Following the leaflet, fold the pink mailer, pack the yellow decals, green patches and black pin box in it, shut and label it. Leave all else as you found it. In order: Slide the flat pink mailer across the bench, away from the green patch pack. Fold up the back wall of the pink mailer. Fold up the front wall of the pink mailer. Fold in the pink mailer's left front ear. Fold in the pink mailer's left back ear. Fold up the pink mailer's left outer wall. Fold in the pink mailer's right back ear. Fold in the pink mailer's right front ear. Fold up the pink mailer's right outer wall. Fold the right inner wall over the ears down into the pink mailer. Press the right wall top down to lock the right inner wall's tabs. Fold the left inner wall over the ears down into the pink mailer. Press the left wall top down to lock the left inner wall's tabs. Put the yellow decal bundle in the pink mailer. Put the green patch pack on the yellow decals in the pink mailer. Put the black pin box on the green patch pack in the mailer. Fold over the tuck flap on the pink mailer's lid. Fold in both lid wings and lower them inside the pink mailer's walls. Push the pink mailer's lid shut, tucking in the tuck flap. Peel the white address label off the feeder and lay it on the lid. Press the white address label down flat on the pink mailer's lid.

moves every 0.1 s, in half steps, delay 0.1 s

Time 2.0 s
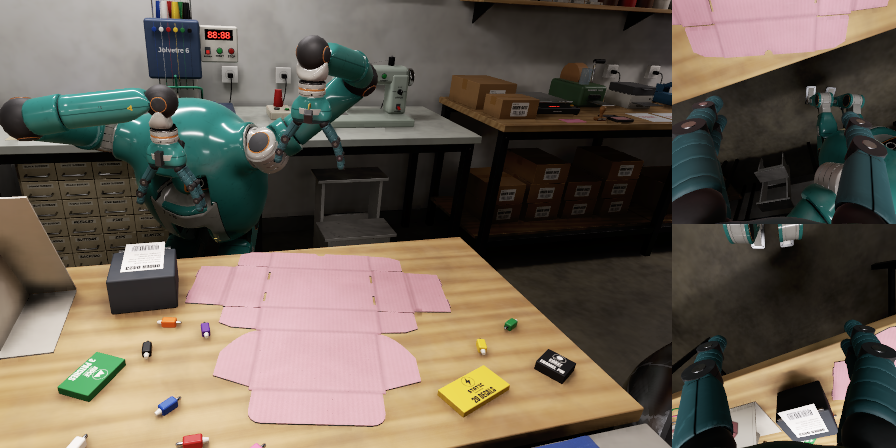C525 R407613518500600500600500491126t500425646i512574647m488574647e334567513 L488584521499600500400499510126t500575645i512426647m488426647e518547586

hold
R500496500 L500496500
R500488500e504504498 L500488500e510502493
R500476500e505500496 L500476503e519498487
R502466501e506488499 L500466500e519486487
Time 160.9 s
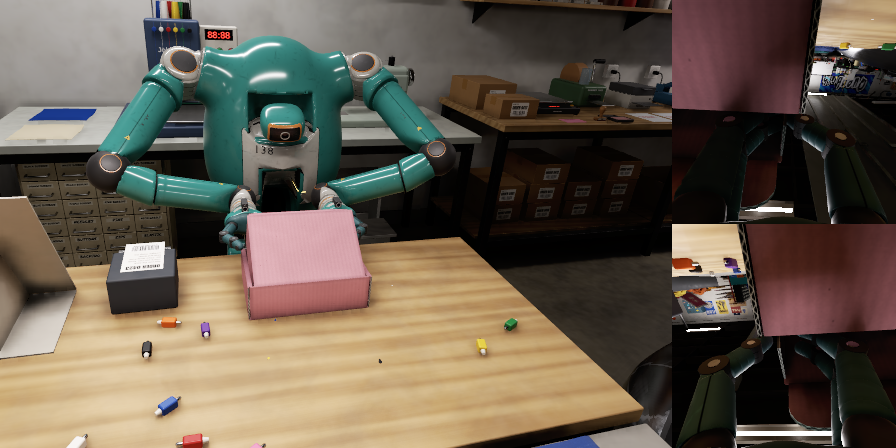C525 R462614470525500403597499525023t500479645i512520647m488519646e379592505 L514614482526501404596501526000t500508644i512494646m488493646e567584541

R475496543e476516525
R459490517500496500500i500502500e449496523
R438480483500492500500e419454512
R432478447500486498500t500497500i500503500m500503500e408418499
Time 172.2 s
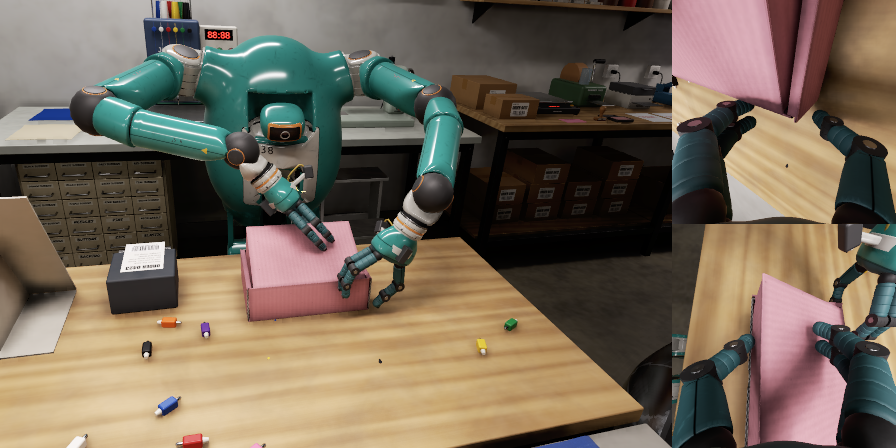C525 R497610476568574500526476406066t500458646i512539647m488544647e386554489 L518626448451587490582550527064t500541646i512460647m488460647e558550523

R502496500543502525500t500505500i500496500m500491500
R501502504540502524500i500496500
R501510506529500517500t500503500i500498500m500492500
R500516508515500508500t500499500i500503500m500496500
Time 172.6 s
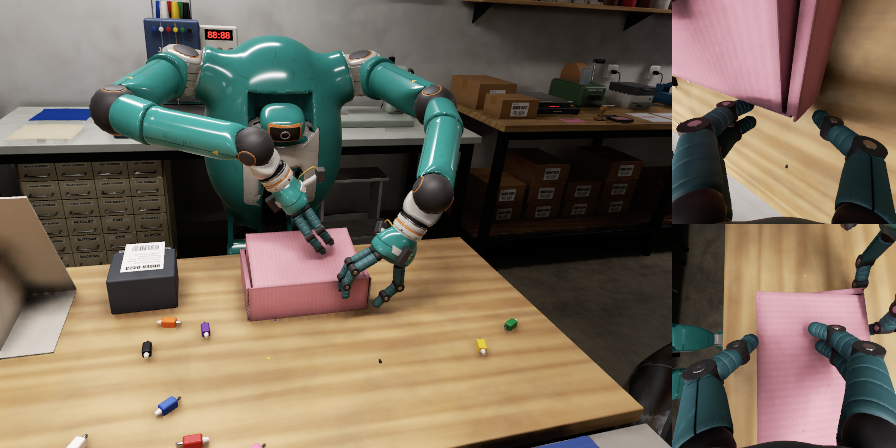C525 R498608476552582524525513404057t500463645i512534646m488541646e397553487 L518626448451587491582550527064t500541646i512460647m488460647e558550523

R498520508t500494500i500507500m500502500
R498522508
R499516506
R499510504m500501501
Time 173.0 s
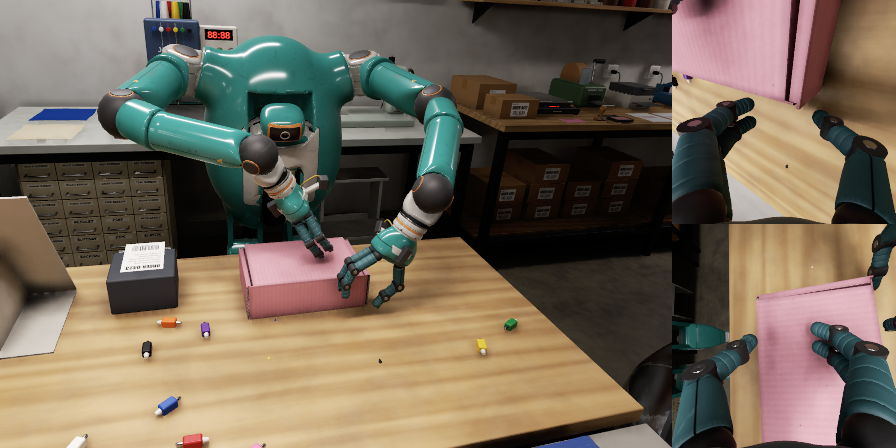C525 R498612477550582529525519405062t500460645i512538646m488540646e399555487 L518626448451587491582550527064t500541646i512460647m488460647e558550523

Rm500500501
hold
hold
hold
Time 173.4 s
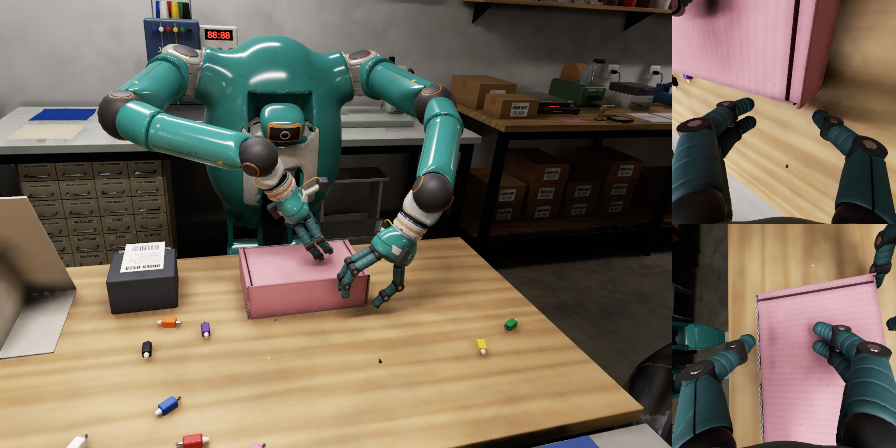C525 R498612477550582529525518405064t500459645i512540646m488540646e399556487 L518626448451587491582550527064t500541646i512460647m488460647e558550523

hold
hold
R499480504 L506490501501500496500t500499500m500500499
R493460504500500500500t500504500i500497500m500496500 L512480501501500494500t500495499i500504500m500504499
R474450498490500500500t500506500i500496500m500495500e465458500 L520468501500500490500t500497500i500503500m500503500
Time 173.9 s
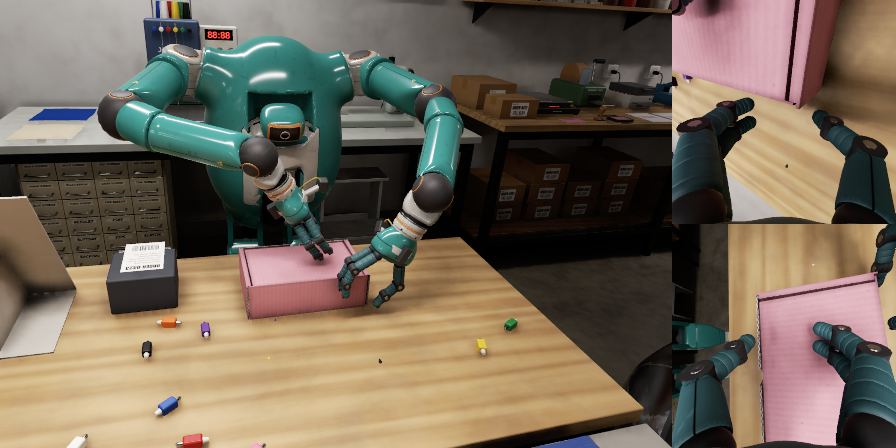C525 R497611477549582529525519405064t500459645i512540646m488541647e399555487 L518626448452587491583549528064t500541646i512460647m488460647e558550523

R450458492480500499500t500515498i500489499m500489499 L524464504501502488500t500495500i500505500m500505500
R433464486472502497500t500503500i500497500m500497500 L525456508504502484500t500496500i500505500m500505500
R422470483470502497500t500509499i500492500m500492499 L527454515504502482500t500495500i500505500m500505500
R418472482467502498500t500496501i500501501m500501500 L523458526502502482500t500495500i500505500m500505500
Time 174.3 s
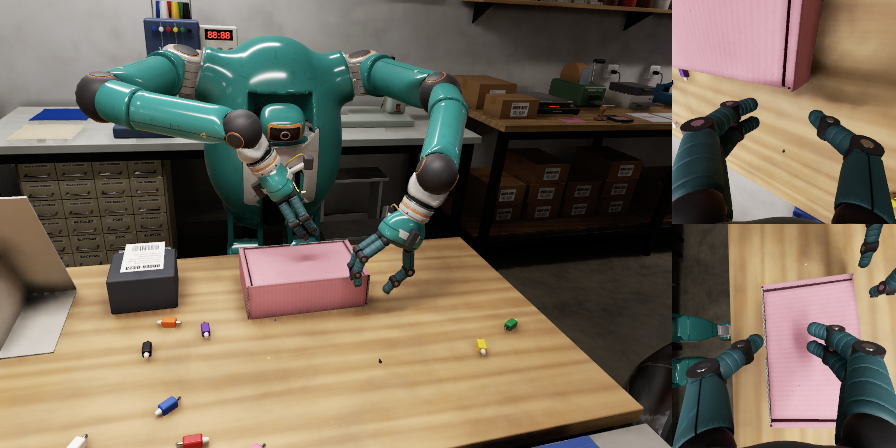C525 R488602475550585517524505403046t500469644i512532646m488533646e387547488 L524618449460591492587541527054t500536646i512464647m488465646e560542524

R418474482466500498500t500499500m500500501 L520468538502502482500i500502500m500502500e520442519
R418474482466500498500t500498501i500500501m500500501 L513476548504502482500t500489498i500509499m500508499e520442521
R418474482466502498500t500502500i500497500m500497500 L508480553504502484500t500495500i500505500m500505500e519446523
R418474482467502498500t500505499i500495499m500495499 L505488557504504484500i500505500
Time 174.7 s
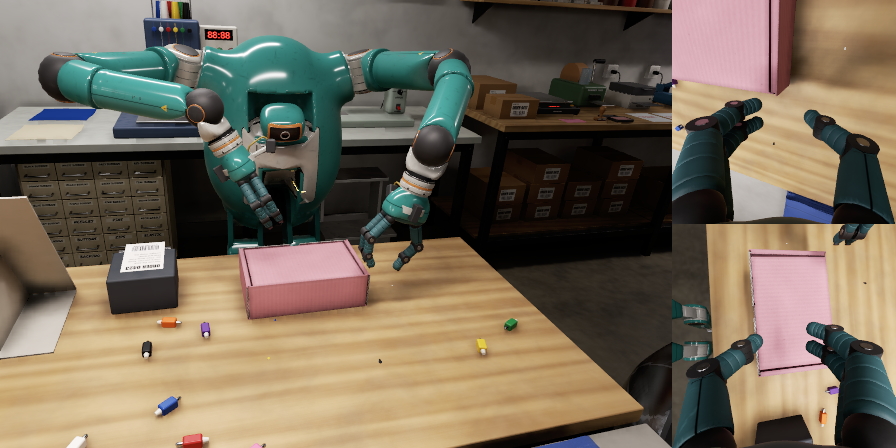C525 R470596471552585495523480405048t500468645i512533647m488533647e368539495 L528610457472596494592528527043t500530645i512469646m488470646e564530528

R420472481467500498500t500503500i500497500m500496500 L505486555502504484500t500498500i500502500m500502500
R422476481467500498500t500504499i500497499m500496499e430472559 L507488557504502482500t500489497i500508498m500508498
R428478485469502499500t500510498i500492498m500492498 L507488557504502482500t500495500i500505500m500504500
R445482489478502499500t500501500i500499500m500499500 L505490557504502484500m500504501
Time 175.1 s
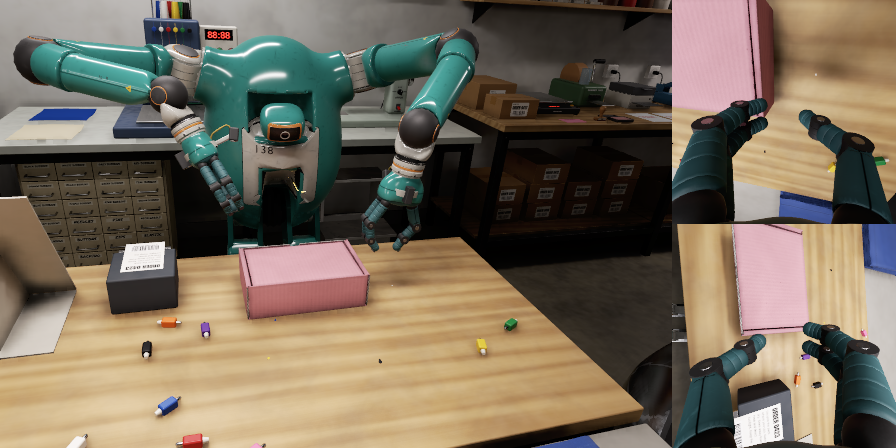C525 R455591467553581476522459411040t500471645i512529646m488528647e352534507 L530608467483598496595518525034t500525645i512474646m488474646e568520533

R465488492486500499500t500506499i500494499m500494499 L503490554503502486500t500499502i500503501m500502501
R483496494492500498500t500498501i500500501m500500501 L506492545503502486500i500504501m500504501e498468516
Rt500505500i500497500m500496500 L504494536503500488500t500498500i500502500m500502500e495472511
Rt500498501i500501501m500501501 L502496527502500492500t500489496i500508497m500509497e498482508
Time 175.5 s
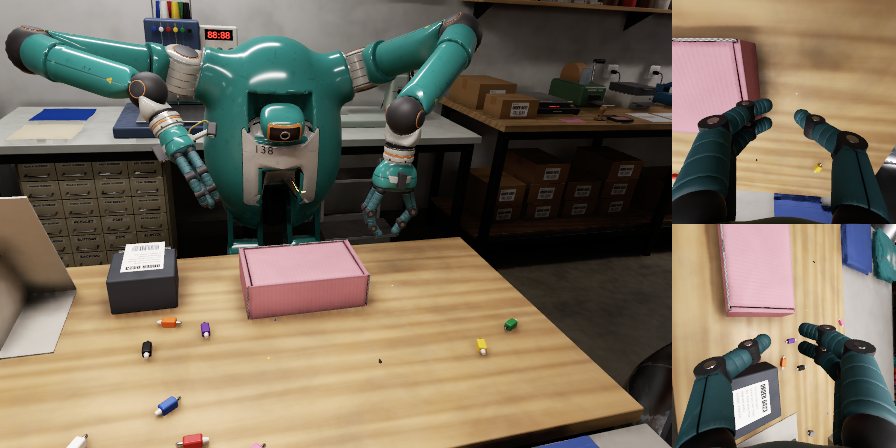C525 R444587464554575463520446418029t500477644i512523645m488523646e344531514 L531605481496600499597504524022t500519646i512480647m488480647e569512538

Rt500504500i500497500m500497500 L504500519t500498499i500502499m500502499e501492504
Rt500497501i500501501m500502501 L502496507500500498500t500491497i500507498m500507498
Lt500503502i500500502m500500502
Lt500498500i500501500m500502500
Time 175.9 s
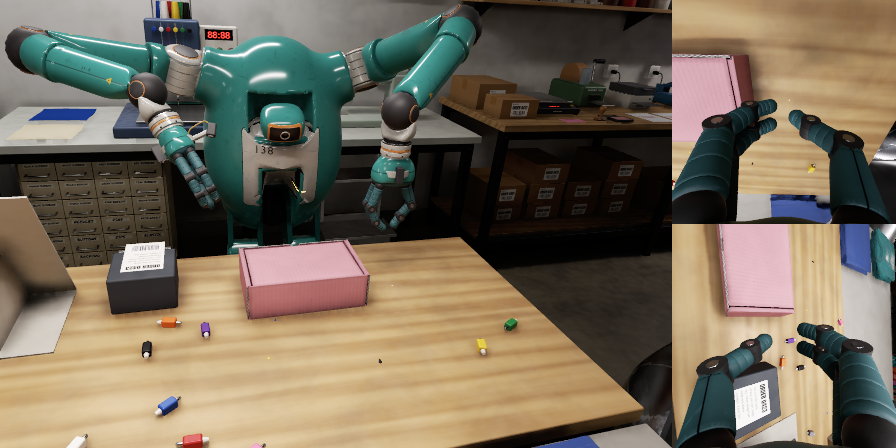C525 R444587464554575463520445419026t500478645i512522646m488522646e344531515 L532605485500600499597501524011t500514644i512485645m488485645e569509539

R500500500m500501500 Lt500491497i500507498m500507498
Lt500503501i500499500m500499500
Li500498501m500498501
Li500496502 B499499499
